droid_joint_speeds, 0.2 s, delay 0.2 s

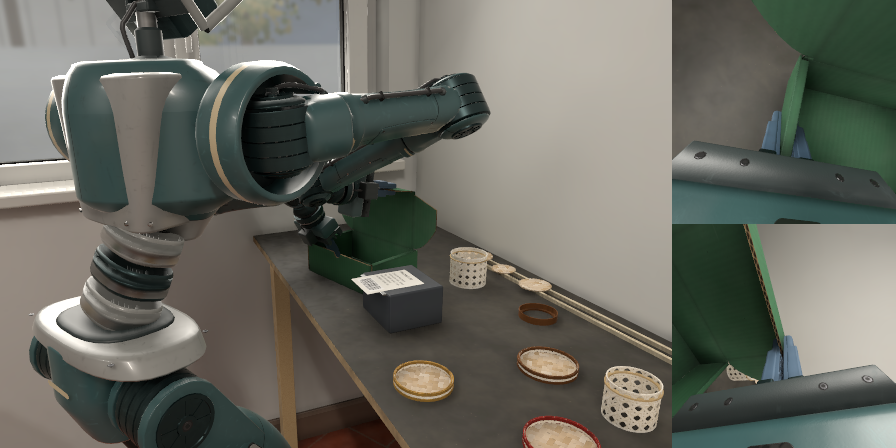R joints 95 22 -124 126 7 -108 35, 486 -109 210, 97 -18 -18, 18 -4 98, 3. L joints 43 24 -65 101 24 -80 53, 498 57 21, 50 -9 -86, -19 -98 0, 9. Torso joints 342. Base. Camera -416 -701 454, 74 61 -29, 63 -78 -2

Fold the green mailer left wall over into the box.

[-0.89, 0.30, 0.45, -0.28, -1.37, -0.15, -0.76, 0.96, -0.01, 0.00, -0.01, -0.02, -0.01, 0.02, 0.00, 0.92, 0.008, 0.000, 0.000, 0.00]
